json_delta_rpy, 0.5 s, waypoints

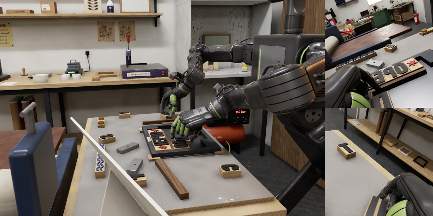R 423 -289 33, 31 14 -94, 41 -91 0, 30, tips 15 14 124, 14 75 125, 6 44 70, -10 41 62, -21 40 56. L 432 42 45, 26 -32 -91, -96 -4 -27, 35, tips 15 -12 124, 15 -80 126, 6 -44 68, -10 -41 60, -22 -40 54. Base. Camera 657 906 386, -17 -95 -26, -98 18 -2

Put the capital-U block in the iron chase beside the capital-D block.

{"right": {"position": {"x": 0.9, "y": 16.4, "z": 46.3}, "rotation": {"roll": 0.1, "pitch": -0.1, "yaw": 3.5}, "grip": 0.16, "thumb": {"thumb_x": 1.0, "thumb_y": 15.5, "thumb_z": -1.9}, "index": {"index_x": 2.2, "index_y": -15.2, "index_z": -3.0}, "middle": {"middle_x": 0.0, "middle_y": 0.0, "middle_z": -5.5}, "ring": {"ring_x": 0.1, "ring_y": 0.4, "ring_z": -4.3}, "little": {"little_x": -0.1, "little_y": 0.4, "little_z": -2.9}}, "left": {"position": {"x": 20.2, "y": 1.2, "z": 1.0}, "rotation": {"roll": 0.0, "pitch": -0.8, "yaw": 0.1}, "thumb": {"thumb_x": -0.1, "thumb_y": -0.4, "thumb_z": 0.0}, "index": {"index_x": 0.1, "index_y": 0.2, "index_z": 0.0}, "middle": {"middle_x": 0.0, "middle_y": 0.2, "middle_z": 4.9}, "ring": {"ring_x": 0.5, "ring_y": 0.4, "ring_z": 5.5}, "little": {"little_x": 0.3, "little_y": 0.8, "little_z": 5.3}}, "base": {"forward": 0.0, "left": -0.2, "turn_left": 0.0}}
